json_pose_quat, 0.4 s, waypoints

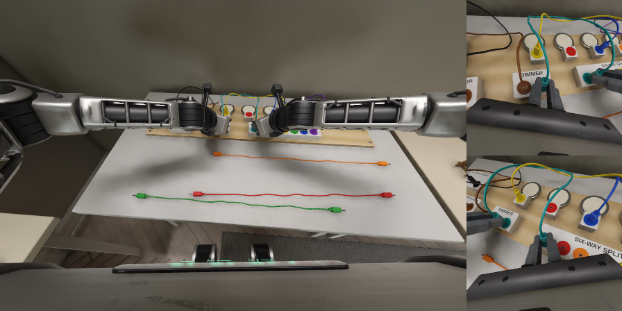R 525 -93 68, 61 35 -71, 50 -87 0, 12. L 534 33 68, 64 -30 -71, -42 -91 0, 12. Base. Head -1 55. Camera 111 -1 465, 57 -1 -82, -1 -100 0
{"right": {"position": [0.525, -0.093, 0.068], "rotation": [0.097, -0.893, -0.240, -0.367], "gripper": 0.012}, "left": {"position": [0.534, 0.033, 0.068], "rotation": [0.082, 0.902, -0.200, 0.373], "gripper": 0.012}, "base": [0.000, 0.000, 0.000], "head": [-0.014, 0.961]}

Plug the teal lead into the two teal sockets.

{"right": {"position": [0.521, -0.097, 0.053], "rotation": [0.094, -0.898, -0.240, -0.357], "gripper": 0.000}, "left": {"position": [0.531, 0.036, 0.053], "rotation": [0.081, 0.907, -0.201, 0.360], "gripper": 0.000}}
